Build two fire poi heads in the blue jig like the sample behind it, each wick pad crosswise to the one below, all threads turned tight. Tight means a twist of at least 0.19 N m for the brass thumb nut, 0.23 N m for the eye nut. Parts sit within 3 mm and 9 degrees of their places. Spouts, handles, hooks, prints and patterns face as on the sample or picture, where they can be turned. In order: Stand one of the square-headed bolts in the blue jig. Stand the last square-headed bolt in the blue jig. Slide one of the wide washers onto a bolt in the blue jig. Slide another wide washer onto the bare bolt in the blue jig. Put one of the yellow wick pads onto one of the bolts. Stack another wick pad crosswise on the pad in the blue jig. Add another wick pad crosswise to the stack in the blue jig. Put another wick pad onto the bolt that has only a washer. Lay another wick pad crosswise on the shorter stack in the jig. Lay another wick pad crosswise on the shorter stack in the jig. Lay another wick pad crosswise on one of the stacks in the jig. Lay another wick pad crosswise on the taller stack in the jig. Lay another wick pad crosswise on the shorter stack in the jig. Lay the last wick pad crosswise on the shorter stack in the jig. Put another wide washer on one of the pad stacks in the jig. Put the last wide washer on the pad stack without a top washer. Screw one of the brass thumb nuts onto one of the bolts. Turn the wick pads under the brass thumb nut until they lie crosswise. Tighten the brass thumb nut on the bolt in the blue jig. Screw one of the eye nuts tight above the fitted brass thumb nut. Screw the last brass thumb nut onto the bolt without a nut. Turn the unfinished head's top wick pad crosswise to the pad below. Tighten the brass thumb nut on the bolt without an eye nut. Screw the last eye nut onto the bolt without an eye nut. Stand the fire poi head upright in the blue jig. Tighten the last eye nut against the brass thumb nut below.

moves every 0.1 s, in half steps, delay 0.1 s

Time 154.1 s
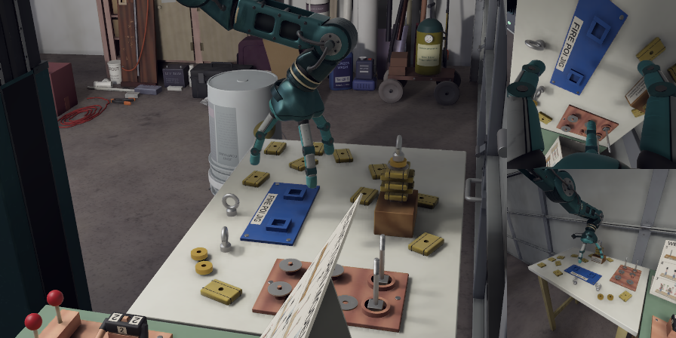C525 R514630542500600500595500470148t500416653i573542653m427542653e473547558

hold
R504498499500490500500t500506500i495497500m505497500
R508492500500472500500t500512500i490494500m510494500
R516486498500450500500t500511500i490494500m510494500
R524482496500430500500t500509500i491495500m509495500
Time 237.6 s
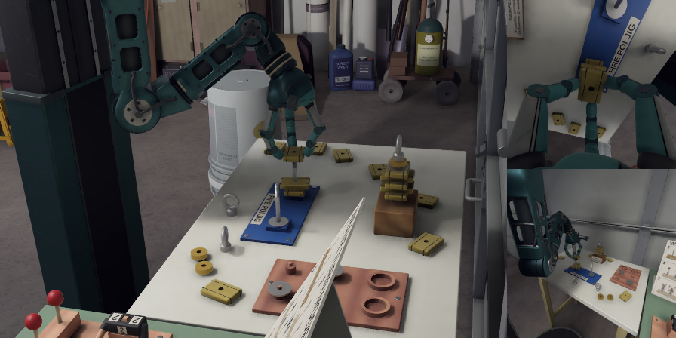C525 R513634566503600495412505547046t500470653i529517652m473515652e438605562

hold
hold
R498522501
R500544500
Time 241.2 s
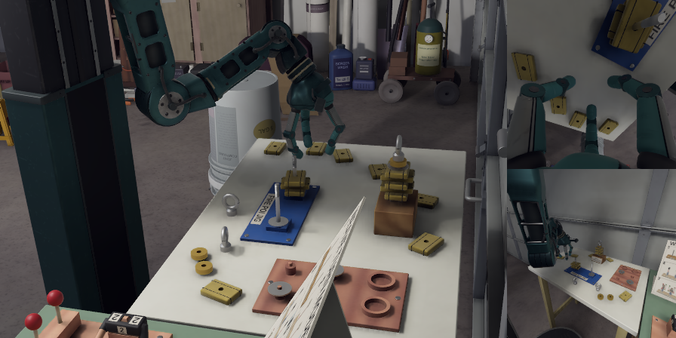C525 R526643591502600496407503537058t500463653i532519652m468519652e453605569

R611516503504528500500
R606516483504530500500
R593518471503528501500
R571520471502522499500
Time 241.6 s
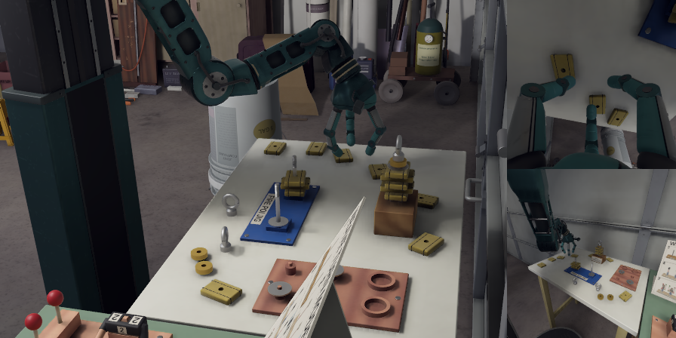C525 R548646594500600499415500553058t500463653i532519652m468519652e474598577

R545518478501514497500
R521512487
R504502496499502498500
R499500498
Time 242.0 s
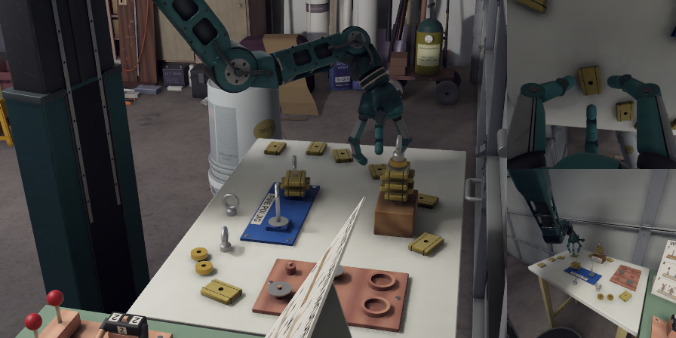C525 R559650589500600500422500563058t500463653i532519652m468519652e483593578

R498500501500500500500
R500504500
R504514503500502500500
R505526506
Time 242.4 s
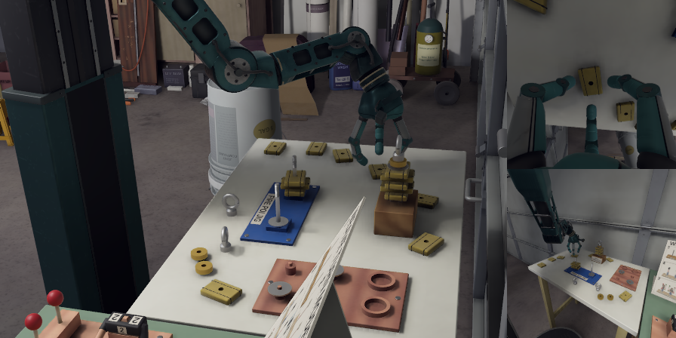C525 R559650589500600500422500563058t500463653i532519652m468519652e484593578

R503528505501502502500
R501524502
R500518500
R500512500
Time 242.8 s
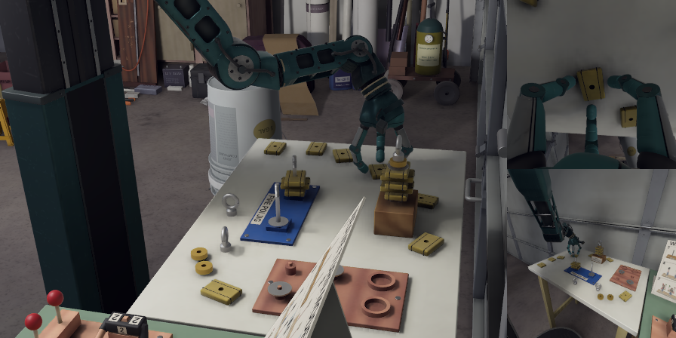C525 R560655590499600500423499564058t500463653i532519652m468519652e485592579

R500506500
hold
hold
Rt500505500i496498500m504498500
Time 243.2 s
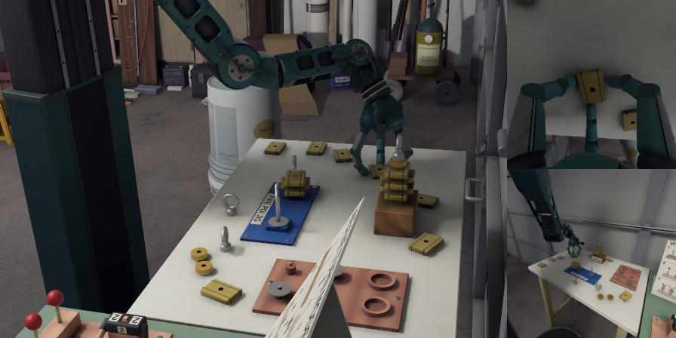C525 R560657590500600500423500564058t500463653i532519652m468519652e485592579

hold
Rt500506500i496498500
Rt500506500i496498500m504498500
Rt500506500i496498500m504498500
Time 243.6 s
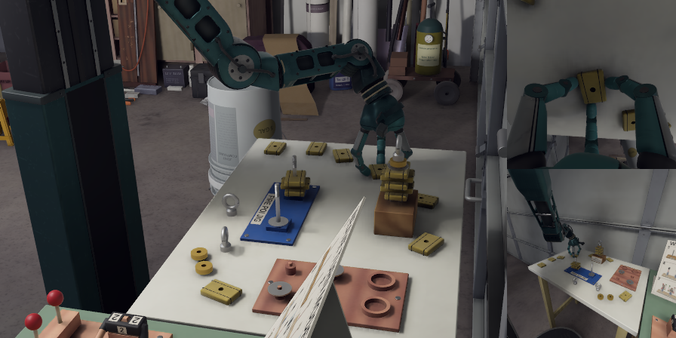C525 R560657590500600500423500564049t500468653i529516652m471516652e485592579

Rt500501499i501500500
Rt500502499i499499500m501500500
hold
hold
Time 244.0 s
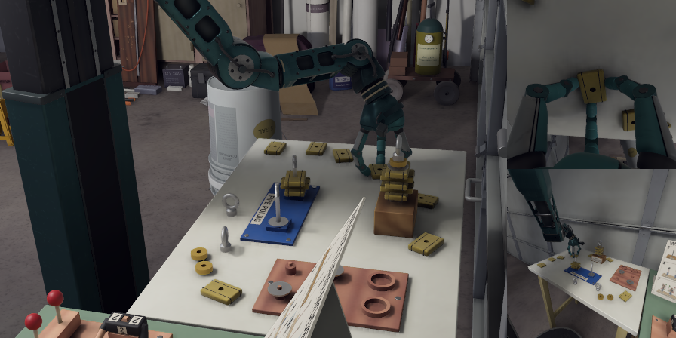C525 R560657590500600500423500564047t500469653i528516652m473516652e485592579

R497502499500500500500
hold
hold
R500504500
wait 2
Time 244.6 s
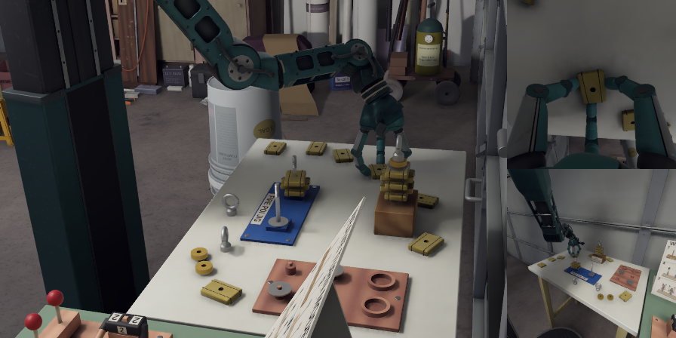C525 R560657590500600500423500564046t500469653i528516653m473516652e485592579

R492482493
R481462480500498500500
R462446459i498499499
R440442438500496500500
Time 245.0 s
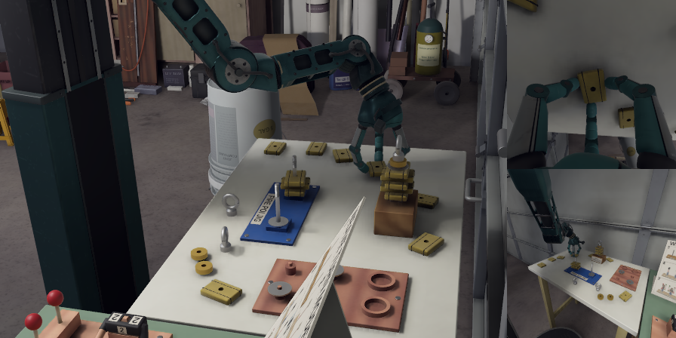C525 R558653588500600500423500563047t500469653i528516653m473516652e482594577

R425446426
R419452420
R419456418
R416460417
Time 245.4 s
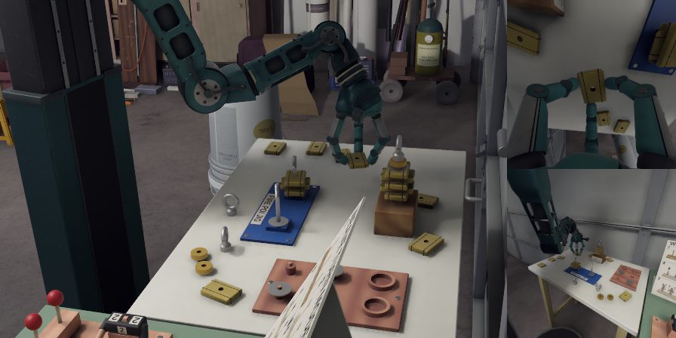C525 R544642574501600500422500562046t500469653i528516652m473516652e468601569

R415466415499502503500
R415468415499506503500
R415472415500510500500
R415476415500512500500
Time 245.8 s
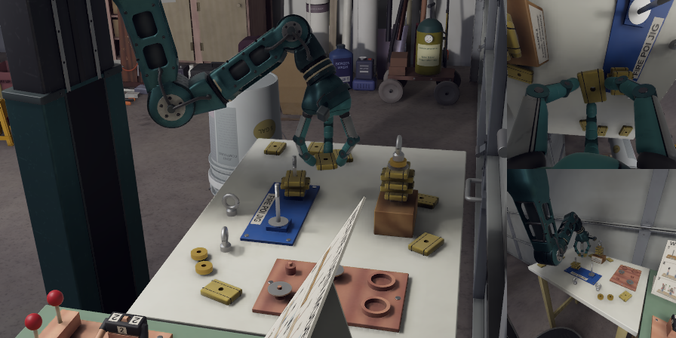C525 R524633554500600500423500564046t500469653i528516652m473516652e449605563

R419484420498514501500
R428492427499516503500
R445504445499514503500
R463512462498510501500
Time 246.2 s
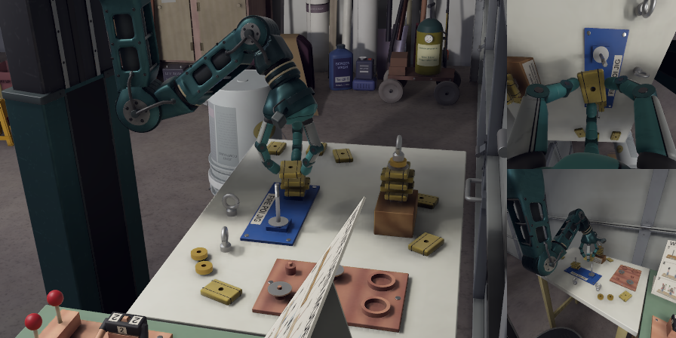C525 R509630539500600501429500571046t500469653i528516652m473516652e440605563

R482510482
R496504496
hold
hold
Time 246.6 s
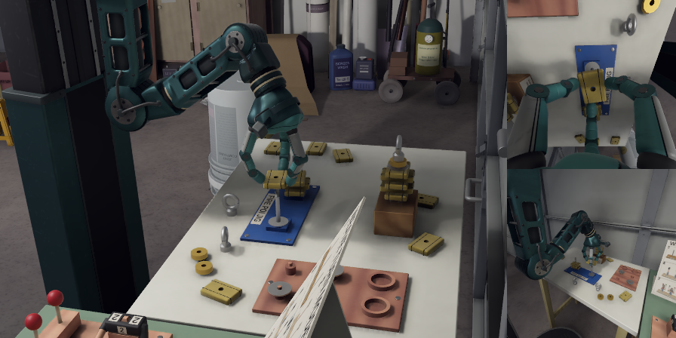C525 R504632534500600500433500574046t500469653i528516652m473516652e436605564

R502500499
R502502499
R502506499
R500508500
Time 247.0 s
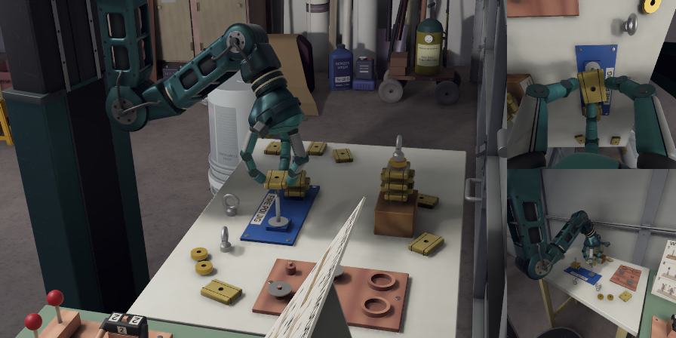C525 R504632534500600500433500574046t500469653i528516652m473516652e437605564

R500510500
R500510500
hold
hold
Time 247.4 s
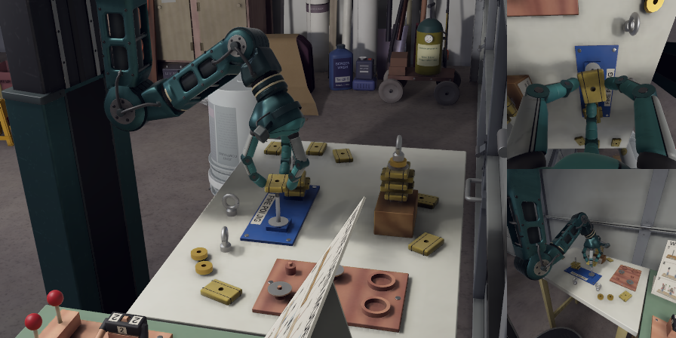C525 R504634534500600500433500574046t500469653i528516652m473516652e436605564

hold
R500522500
R500544500
R498554501i498500500
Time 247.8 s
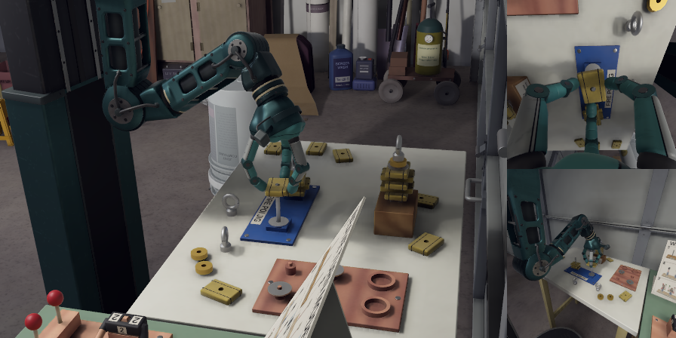C525 R504637534500600500433500574046t500469653i528516652m473516652e435605565

R498552501
R500552500
R500550500m501500499
R500536500
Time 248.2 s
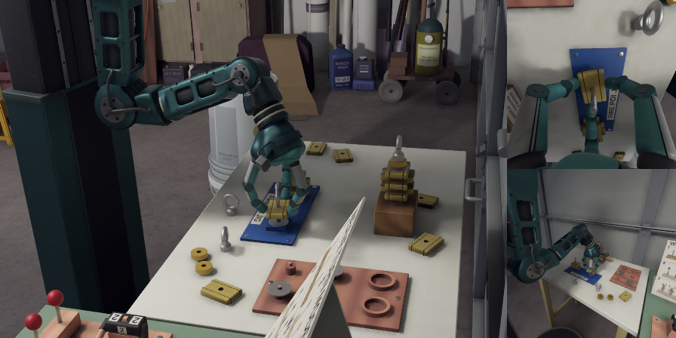C525 R504648534500600500433500574046t500469653i528516653m473516652e431605566

R500518500
R500506500m501500500
Rm501500500
Rm501500500
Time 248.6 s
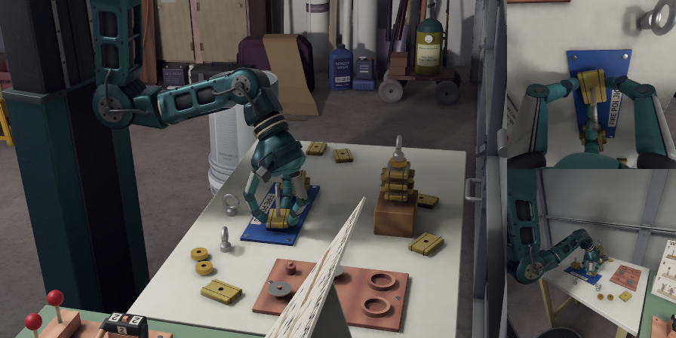C525 R504652534500600500433500574047t500469653i528516653m473516652e430605566

hold
Rt500501500m501500500
Ri499500500
Rt500499500i501500500m499500500
Rt500499500i501501500m499501500
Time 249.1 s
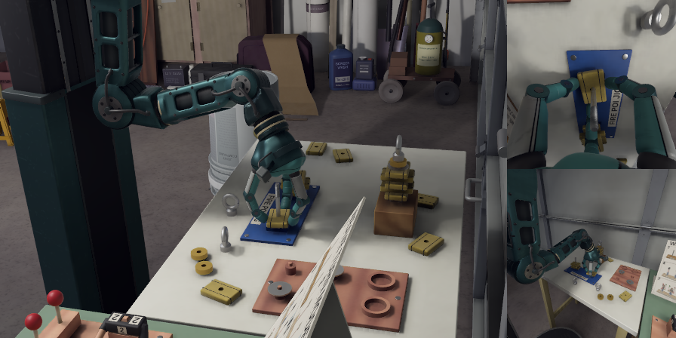C525 R504652534500600500433500574047t500469653i528516653m473516652e430605566

Rt500498500i502501500m498501500
Rt500497500i503501500m497502500
Rt500495500i503502500m497502500
hold
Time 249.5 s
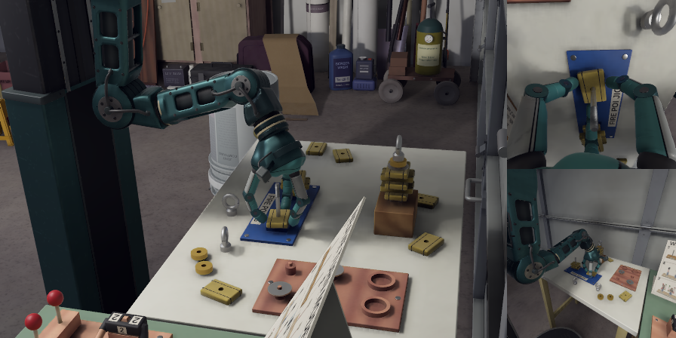C525 R504652534500600500433500574051t500467653i530517653m471517652e430605566

hold
hold
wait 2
R505486488500504500500
R510474470500510500500
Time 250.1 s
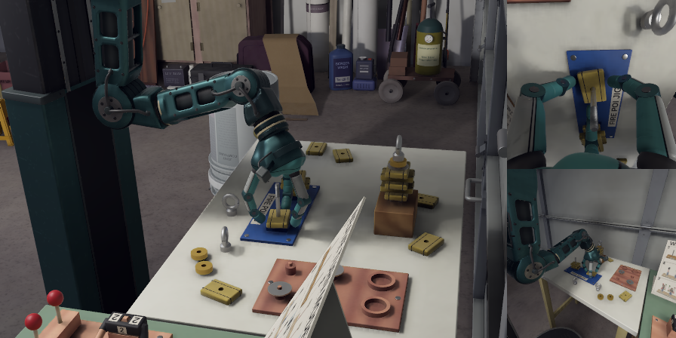C525 R504652534500600500433500574057t500463653i532519653m469518652e430605566

R521472438500520500500
R525480411500530500500
R519486390500536500500
R505490381498540501500
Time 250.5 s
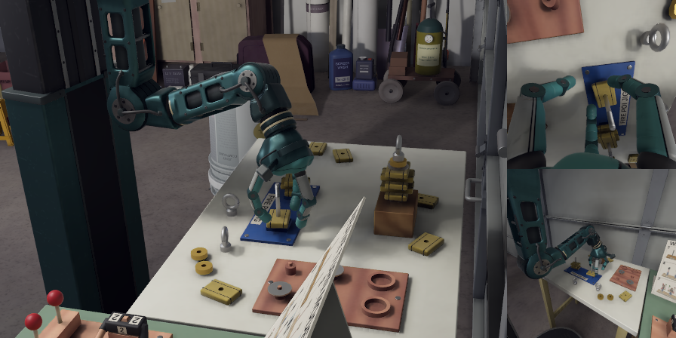C525 R508647522500600500443500582057t500463653i532519653m469518652e440605563

R479494383498542501500
R456498390498544501500
R429502403498544501500
R412506419498544501500
